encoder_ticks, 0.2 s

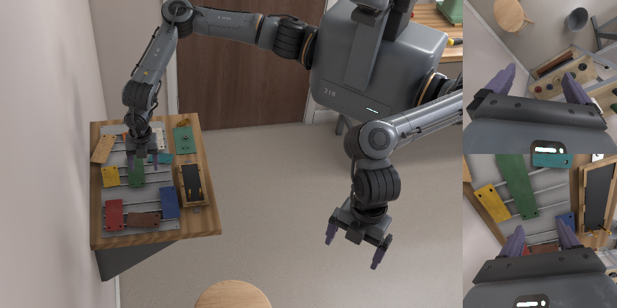R joints 106 69 -126 91 -69 6 72, 447 -499 102, 0 0 -100, -64 77 0, 64. L joints 135 14 -137 69 -78 51 132, 584 219 412, 0 0 -100, 0 100 0, 94. Torso joints 588. Base. Camera 1282 328 1331, -60 -37 -71, -56 83 5
3256,2828,609,3087,1266,2111,2866,64,3580,2210,488,2835,1164,2632,3549,94,588,0,0,2048

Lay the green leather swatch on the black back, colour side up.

3190,2847,628,3024,1303,2110,2749,64,3581,2210,487,2833,1164,2633,3548,94,587,0,0,2048
